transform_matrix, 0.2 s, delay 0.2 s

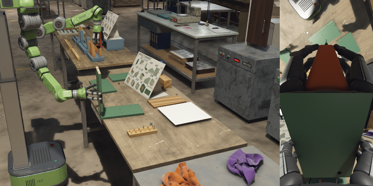R 462 -504 177, 99 -12 2, -12 -99 0, 126, tips 19 -86 139, 18 86 139, -18 86 138, -18 -86 138. L 598 34 373, 0 0 -100, 60 80 1, 35, tips 19 25 145, 18 -26 146, -18 -25 146, -18 26 146. Base. Camera 8 -2438 988, 33 86 -39, 93 -36 0
right matrix: -0.024 -0.116 0.993 0.462 0.005 -0.993 -0.116 -0.504 1.000 0.002 0.024 0.177; gripper: 0.126; thumb: 0.019 -0.086 0.139; index: 0.018 0.086 0.139; middle: -0.018 0.086 0.138; ring: -0.018 -0.086 0.138
left matrix: -0.801 0.599 0.004 0.598 0.599 0.801 0.004 0.034 -0.001 0.006 -1.000 0.373; gripper: 0.035; thumb: 0.019 0.025 0.145; index: 0.018 -0.026 0.146; middle: -0.018 -0.025 0.146; ring: -0.018 0.026 0.146
base: 0.000 0.000 0.000

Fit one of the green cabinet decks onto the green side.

right matrix: -0.015 -0.108 0.994 0.462 0.002 -0.994 -0.108 -0.502 1.000 0.000 0.015 0.164; thumb: 0.018 -0.052 0.149; index: 0.017 0.037 0.150; middle: -0.019 0.035 0.149; ring: -0.019 -0.031 0.149
left matrix: -0.801 0.599 0.005 0.598 0.599 0.801 0.003 0.034 -0.003 0.005 -1.000 0.374; gripper: 0.020; thumb: 0.018 -0.006 0.131; index: 0.017 0.018 0.123; middle: -0.019 0.018 0.123; ring: -0.019 -0.017 0.123
